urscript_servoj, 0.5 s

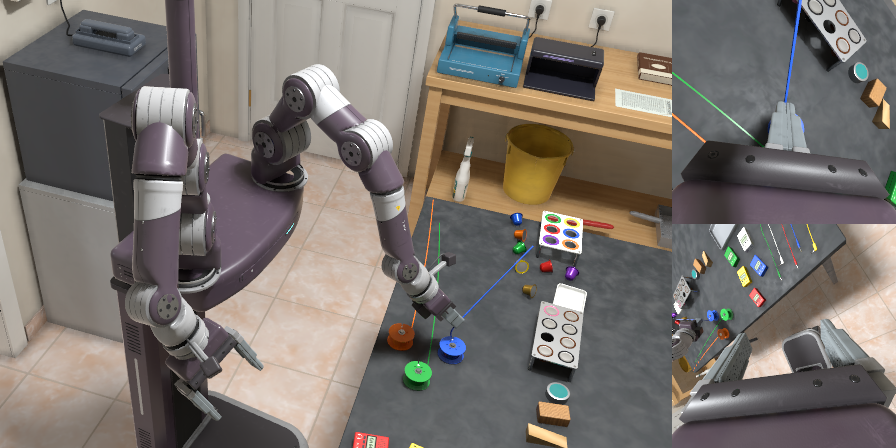R joints 64 13 6 127 44 47 101, 289 -398 1106, 43 27 -86, -24 -88 -40, 94. L joints -15 29 71 60 -109 31 -12, 530 175 882, 57 36 -74, 69 -69 20, 0. Torso joints 788. Base. Camera 722 -1112 2082, -29 74 -60, 90 42 8
servoj([1.1180, 0.2248, 0.1066, 2.2231, 0.7754, 0.8141, 1.7588]) # right
rq_move(0) # right
servoj([-0.2648, 0.5014, 1.2423, 1.0392, -1.9035, 0.5483, -0.2053]) # left
rq_move(255) # left
set_torso([0.788])
set_base([0.000, 0.000, 0.0000])

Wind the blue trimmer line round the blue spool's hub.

servoj([1.1181, 0.2268, 0.1067, 2.2215, 0.7749, 0.8145, 1.7591]) # right
servoj([-0.3211, 0.6425, 1.1117, 0.9826, -1.7800, 0.5546, -0.2905]) # left
rq_move(254) # left
